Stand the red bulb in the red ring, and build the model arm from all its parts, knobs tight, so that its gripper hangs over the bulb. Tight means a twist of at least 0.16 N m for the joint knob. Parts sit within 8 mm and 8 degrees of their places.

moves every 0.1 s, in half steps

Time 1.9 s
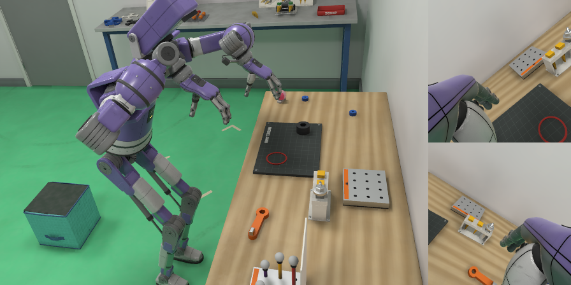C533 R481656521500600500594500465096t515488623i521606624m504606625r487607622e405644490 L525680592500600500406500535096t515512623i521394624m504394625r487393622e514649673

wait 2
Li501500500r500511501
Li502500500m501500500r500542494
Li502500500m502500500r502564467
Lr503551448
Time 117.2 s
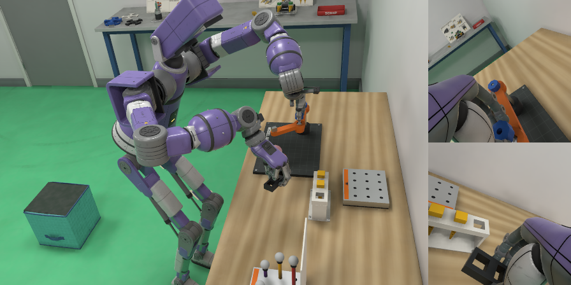C533 R527708503500600500575500434026t515526624i524567626m506567625r490543556e442653483 L558698579503600503475503403022t515473624i525437625m505435625r489457556e536626621

L500516498
L500514500
L500512500
L500508500
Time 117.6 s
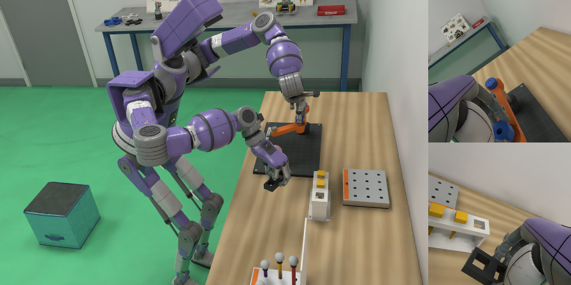C533 R527708503500600500575500434026t515526624i524567626m506567625r490543556e442653483 L558701579503600503475503403022t515473624i525437625m505435625r489457556e537628620

hold
hold
hold
L500504500t504465485i496519493m500518492
L500510500500508500500t505462483i496520492m500519491
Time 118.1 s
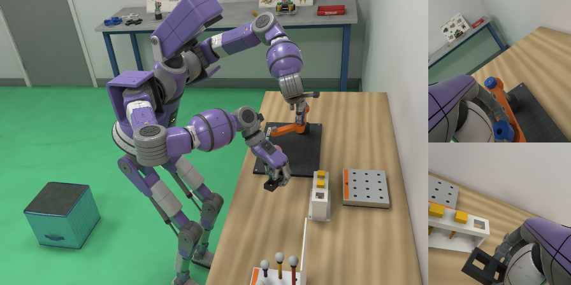C533 R527708503500600500575500434026t515526624i524567626m506567625r490543556e442653483 L558701579503600503474503403021t515472624i525437625m506435625r489457556e537628620

L500508502500544502500t505461483i496521492m500520491
L500504502502584502500t505461482e500472541
L500500502504608503500
L500500502504614503500e511488578
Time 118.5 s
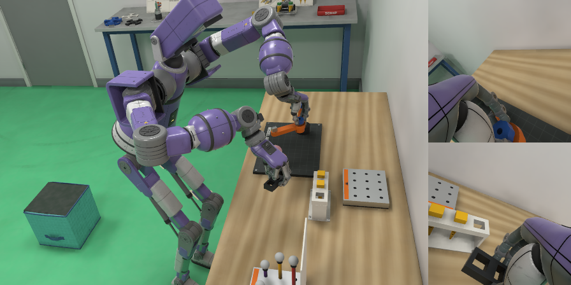C533 R527708503500600500575500434026t515526624i524567626m506567625r490543556e442653483 L558702579503600503424504435021t515473624i525438625m507435625r489457556e537624627

L500500502503610505500t504460482e517510595
L502502502503610505500e517526606
L502502502502610502500
L501500504501612504500
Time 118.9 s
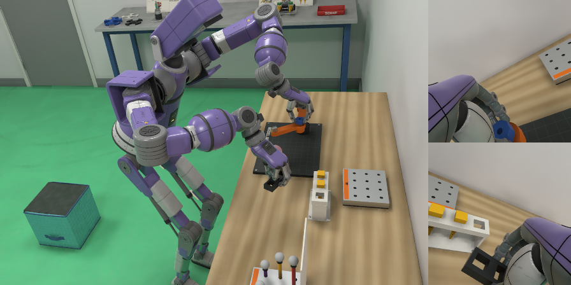C533 R527708503500600500575500434026t515526624i524567626m506567625r490543556e441653483 L558702579503600503400502509021t515472624i525438625m507435625r489457556e540627648

L501502504503610505500e495540615
L503502505504610503500
L504502503502604502500
L503502505501596504500
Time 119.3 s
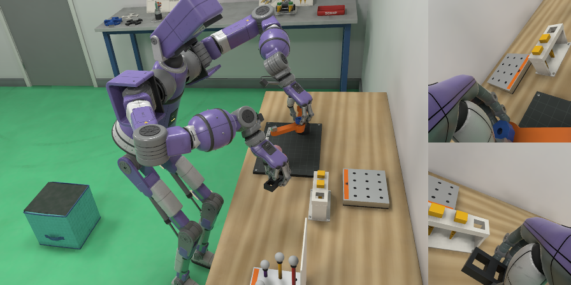C533 R527708503500600500575500434026t515526624i524567626m506567625r490543556e441653483 L558702579503600504434499575021t515472624i526438625m507435625r489457556e538634668

L505502505501588504500
Ri498486496m500488496 L505502503501582504500
L506502501502580502500e507540506
L506504501501582504500
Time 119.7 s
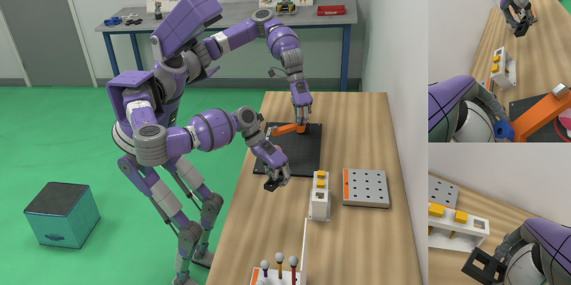C533 R527708503500600500575500434026t515526624i524567626m506567625r490543556e442653483 L559702579504600503488497599021t515472624i526438625m507435625r489457556e538640673

L504504503503584505500
L504502503503590505500
L504502503505600505500t505461482i495521491m498520490
L502504500505608505500e525522415
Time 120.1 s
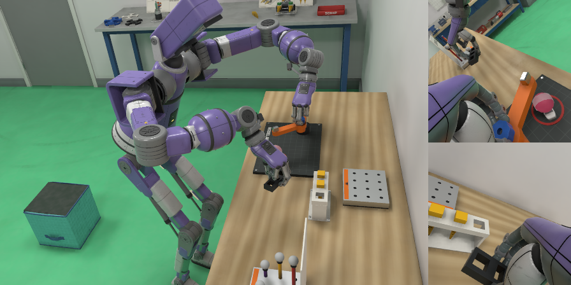C533 R527708503500600500575500434026t515526624i524567626m506567625r490543556e442653483 L559702579504600503552496585021t516472624i525438625m506435625r489457556e542647665

L500504500505612505500
L500502500505612505500
L500502500505612505500e509506384
L500502498505614503500t502472490i497514495m500513495
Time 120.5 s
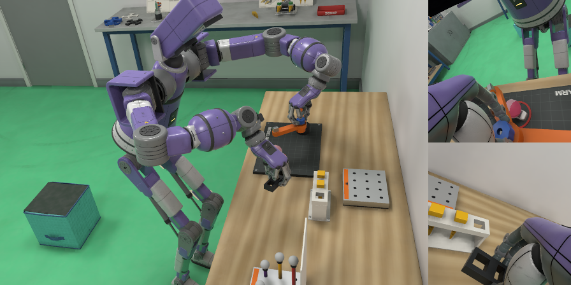C533 R527708503500600500575500434026t515526624i524567626m506567625r490543556e442653483 L559702579503600502595496531021t517473624i525438625m505436624r489457556e545650644

L500502498504612503500t500493498i499503499m500503499
L498502498504600503500t500501500i500499500m500499500e489488412
L498500498504562503500t499501500i500499500m500498500
L500498500t499501500i500499500m500498500
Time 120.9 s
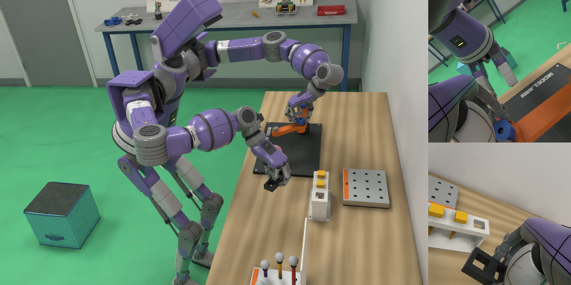C533 R527708503500600500575500434026t515526624i524567626m506567625r490543556e442653483 L559702579503600502594498466026t518475625i525435626m505434625r489457556e544648628

L500498500502504500500t499502500i500499500m500498500
L500496500500488498500t498506499i499493499m500493500r500501502e501490504
L500496500500448498500t498507499i499490499m501491500r501502506
L502496502498410498500t498504500i498491500m501494501r501502508
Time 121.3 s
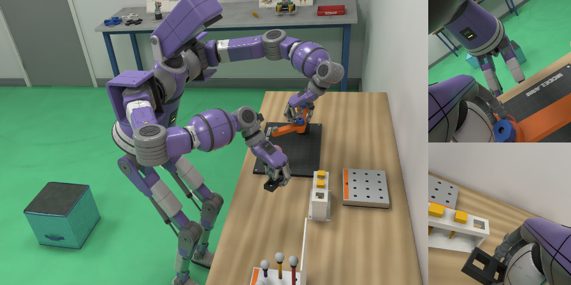C533 R527708502500600500575500434026t515526624i524567626m506567625r490543556e442653483 L559702579504600503599497488039t516481624i524427625m506426625r490459559e544647630

Rt504525492 L502498502496390497500i499496500m501499500
L502496502496388497500i499500500m500501500r500500504e503500607
L500496502496390499500t500499500m500501500r500500503
L500496502494388499500i500501500e485484613
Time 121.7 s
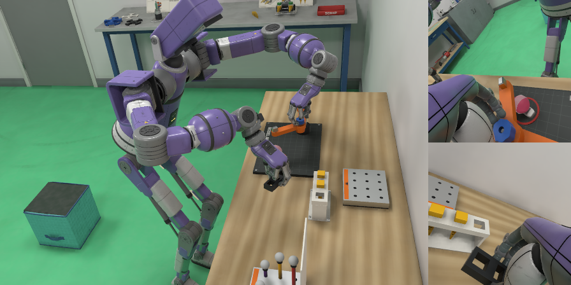C533 R527708503500600500575500434026t516526624i524567626m506567625r490543556e441653483 L559701579504600504584494554040t515481624i523425625m506426625r490459565e545648650

L500498502495388497500
L500498502495392497500
L498498502495396497500e472474576
L498498500495404497500
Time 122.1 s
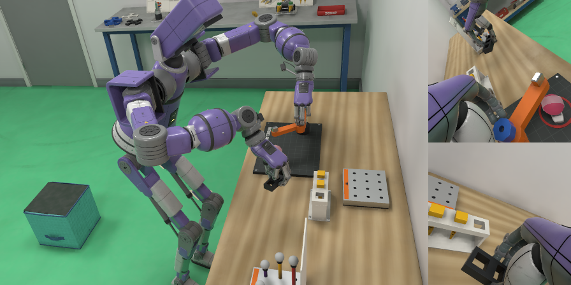C533 R527708503500600500575500434026t516526624i524567626m506567625r490543556e441653483 L559701580503600504515495599039t515481624i524426625m506426625r490459566e540643669

L498498500495412497500e480460529
L498500500496418499500
L496498499496420499500e494492509
Rt501525492 L496500499496416497500e506526499
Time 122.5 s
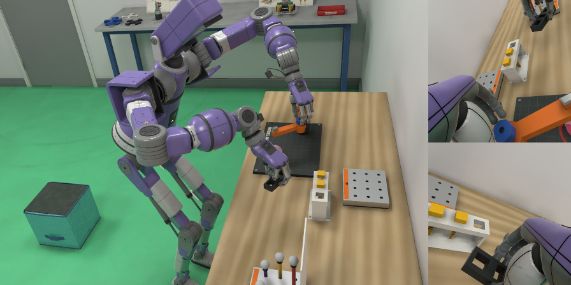C533 R527708503500600500575500434026t516526624i524567626m506567625r490543556e442653483 L559701580502600504463497593039t515481624i524426625m506426625r490459566e537637673

L500500500496410497500e515538487
L502498498497402495500
L500500498497394495500
L500500498497390495500e522482411
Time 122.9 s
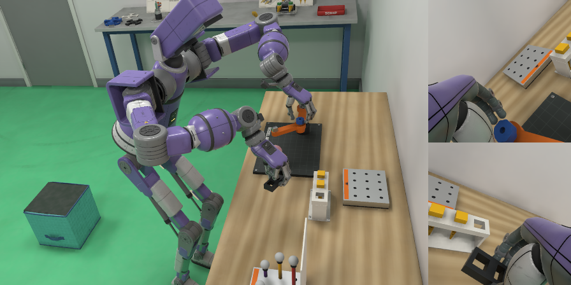C533 R527708503500600500575500434026t515526624i524567626m506567626r490543556e442653483 L559701579502600502409501541039t515481624i524426625m506426625r490459566e541641666

L500502498498390498500e517474395
L500502500498386498500e511474386
L498502500501386496500
L498500498501388496500e493470393
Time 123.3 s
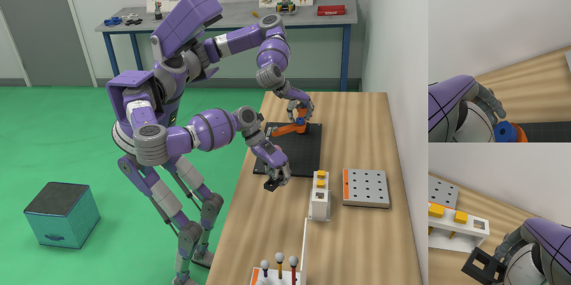C533 R527708503500600500575500434026t515526624i524567626m506567626r490543556e442653483 L559701579502600502407503463039t515481624i524426625m506426625r490459566e543637645

L498504498500390498500e481456394
L498500498500414498500t500495500i500504500m500505500e479460422
L498500500500456498500
Li500504500m500505500
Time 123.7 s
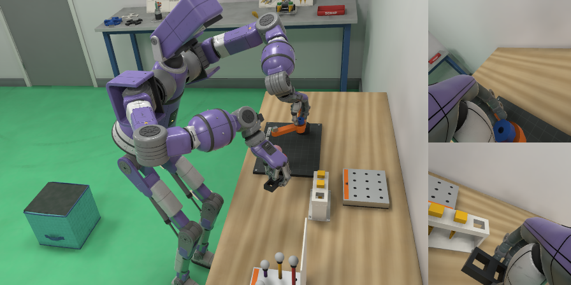C533 R527708502500600500575500434026t515526624i524567626m506567626r490543556e442653483 L558702579503600502435504424032t515477624i524429625m506431625r490459566e540631629

Lt500496500i500504500m500505500
Lt500496500i500504500m500505500
Lt500496500i500504500m500505500
Lt500501500i500504500m501500500
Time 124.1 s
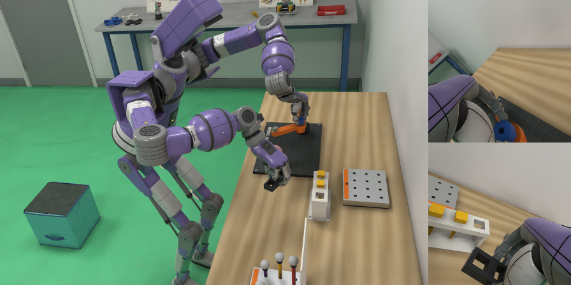C533 R527708503500600500575500434026t515526624i524567626m506567626r490543556e442653483 L558702579503600503435504424026t515474625i524433625m506435626r490459566e540631629

L500500500502528502500t501491498i500504499m500504498r500500499
L500500500502570502500t502476492i499510497m499511495r500500497e501482547
L500500502502600502500t504463484i498517494m499518492
L500500502504610503500t504462483i497519493m499519491r500500497
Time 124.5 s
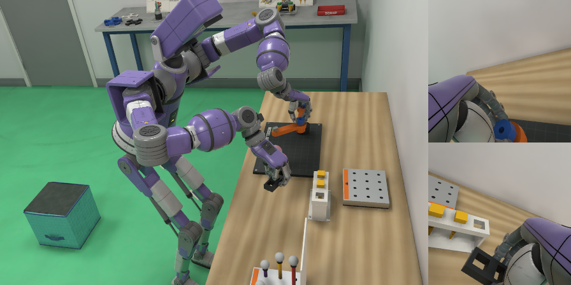C533 R527708503500600500575500434026t515526624i524567626m506567626r490543556e442653483 L558702579503600503406503467021t516471624i524434625m506436625r490459563e541629638

L500500502503610505500i497520492m499519491r500500497e498500600
L502500500503610505500
L500500502501610504500i497520493r500500497e488516610
L500500502501610504500m501517492r500500497e487534605
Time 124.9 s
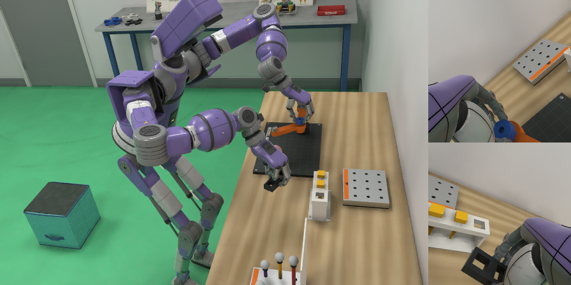C533 R527708503500600500575500434026t515526624i524567626m506567626r490543556e441653483 L558702579502600503410501543021t516471624i523434625m504437624r490459560e540630659

L502500500501604504500
L502500500501598504500t503463483r500499497
L502500500501588504500
L502500500502582502500
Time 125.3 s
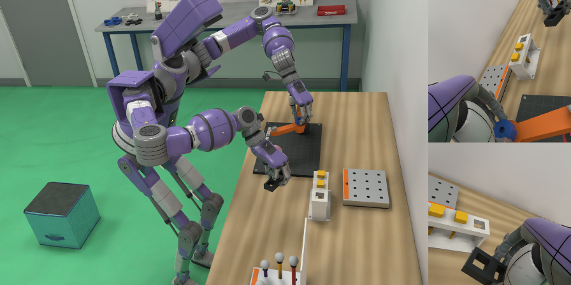C533 R527708503500600500575500434026t515526624i524567626m506567626r490543556e441653483 L558702580503600504458498591021t516471624i523434625m505437625r490458557e537636672

L504500499502580502500t502463483r499499499
L504500499501580504500e513548495
L504500501503588505500
L502502500503596505500
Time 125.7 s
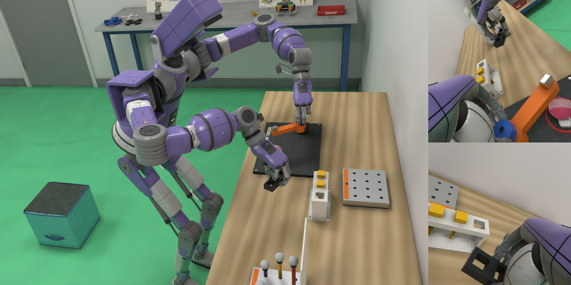C533 R527708503500600500575500434026t515526624i524567626m506567626r490543556e441653483 L559702579504600503508497600021t516471624i523434625m505437625r489458556e539644671

L500502500505602505500
L500502500505608505500
L500502500505610505500e525516399
L498502500507610506500
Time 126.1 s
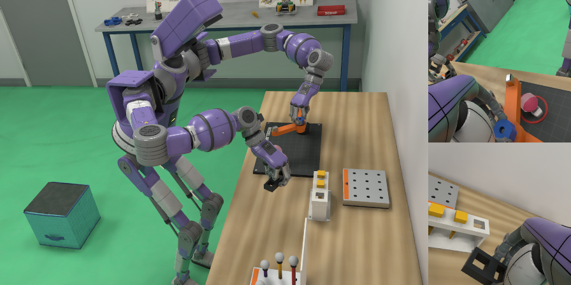C533 R527708503500600500575500434026t515526624i524567626m506567626r490543556e442653483 L559702579504600502574496567021t516471624i523434625m505437625r489458556e544650656

L498502500507612504500t501463483r500499500e509500384
L500502500505612503500t500471489i499516495m501513495
L500502500505612503500t500490498i500505499m500505499r501500500
L498502500505604503500t501500500i500499500m500499500r500501500e488492410
